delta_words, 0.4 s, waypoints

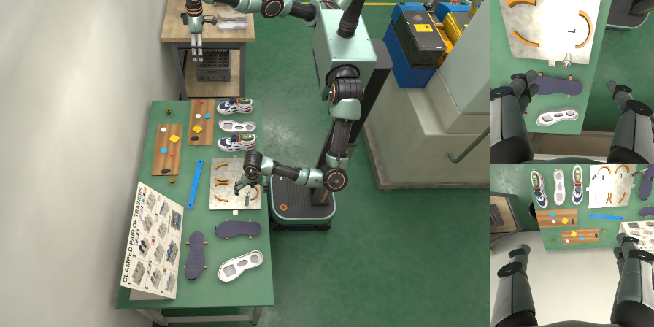R -170 844 1101, 0 100 0, 2 0 -100, 126, tips 0 -75 146, 12 74 147, -12 74 147. L 50 1277 682, 0 100 1, 100 0 6, 105, tips 0 62 146, 12 -60 147, -12 -60 147. Base. Camera 2323, 2 84 54, 100 -2 0

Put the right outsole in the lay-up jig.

R left 1 L left 47 down 69 near 88 ccw 5 close 26t500490500i500518500m500518500 B500500500
